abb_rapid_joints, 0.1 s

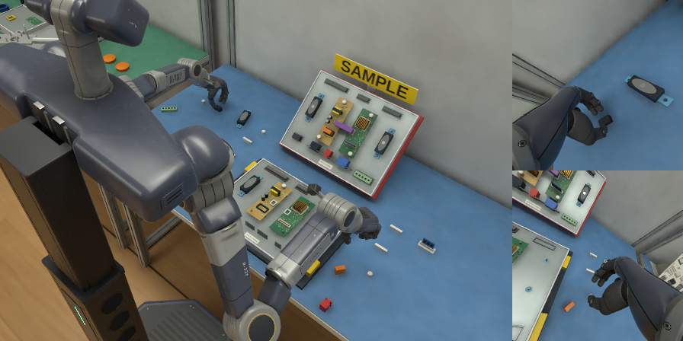R joints 105 42 -93 108 36 -65 12, 417 -402 953, 0 0 -100, 98 -21 0, 25, tips 15 27 124, 24 67 125, 6 67 125, -10 40 66, -21 39 59. L joints 28 53 -44 25 44 -36 -13, 684 358 838, 0 0 -100, -100 -3 0, 28, tips 15 -26 124, 24 -68 126, 7 -68 125, -10 -40 66, -21 -39 60. Torso joints 689. Base. Camera -307 -677 1978, 52 44 -73, 65 -76 1
T_ROB_R: MoveAbsJ [105.2,42.2,-92.7,107.6,35.8,-64.5,12.0], vmax, fine, tool0;
T_ROB_R: g_MoveTo 25.1;
T_ROB_R: Set_thumb [15.4,26.8,124.4];
T_ROB_R: Set_index [23.9,66.9,124.9];
T_ROB_R: Set_middle [6.2,66.9,124.9];
T_ROB_R: Set_ring [-9.8,40.1,66.2];
T_ROB_R: Set_little [-21.0,39.0,59.3];
T_ROB_L: MoveAbsJ [27.8,53.5,-44.3,25.1,44.0,-36.3,-12.8], vmax, fine, tool0;
T_ROB_L: g_MoveTo 27.7;
T_ROB_L: Set_thumb [15.1,-25.6,124.2];
T_ROB_L: Set_index [24.0,-68.3,125.6];
T_ROB_L: Set_middle [6.5,-68.1,125.4];
T_ROB_L: Set_ring [-9.7,-39.9,66.4];
T_ROB_L: Set_little [-21.0,-39.4,59.8];
Set_torso [689.0];
Set_base [0.0,0.0,0.0];

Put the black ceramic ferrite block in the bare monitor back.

T_ROB_R: Set_thumb [15.6,26.7,125.0];
T_ROB_R: Set_little [-21.6,39.1,59.5];
T_ROB_L: MoveAbsJ [26.3,53.7,-43.2,21.3,45.7,-33.8,-15.4], vmax, fine, tool0;
T_ROB_L: Set_thumb [15.3,-25.4,124.3];
T_ROB_L: Set_index [23.8,-67.7,125.1];
T_ROB_L: Set_middle [6.5,-68.3,125.5];
T_ROB_L: Set_little [-20.8,-39.4,60.0];
Set_base [0.2,0.0,0.0];
